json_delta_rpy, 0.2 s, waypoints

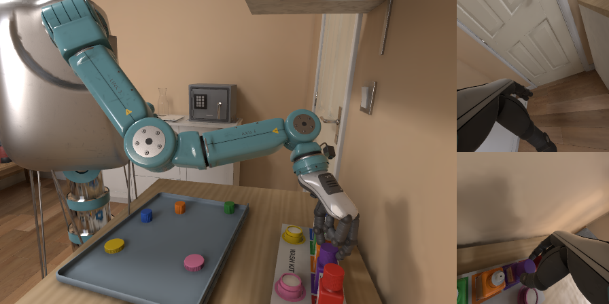R 452 -595 118, 0 0 -100, 1 -100 0, 19, tips 15 23 124, 17 69 126, 6 45 63. L 336 368 43, 0 0 -100, -100 0 0, 96, tips 15 12 123, 21 -106 124, 4 -106 125. Base. Camera 111 -915 419, 37 89 -28, 93 -38 2

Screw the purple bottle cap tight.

{"right": {"position": {"x": -4.9, "y": 10.9, "z": 25.5}, "rotation": {"roll": 0.0, "pitch": 0.0, "yaw": 3.3}, "grip": 0.34, "thumb": {"thumb_x": 0.1, "thumb_y": -9.3, "thumb_z": 0.0}, "index": {"index_x": -1.0, "index_y": 10.4, "index_z": 0.0}, "middle": {"middle_x": 0.0, "middle_y": -1.6, "middle_z": 6.7}}, "left": {"position": {"x": 0.0, "y": 0.0, "z": 0.2}}, "base": {"forward": 0.1, "left": -0.1, "turn_left": 0.0}}
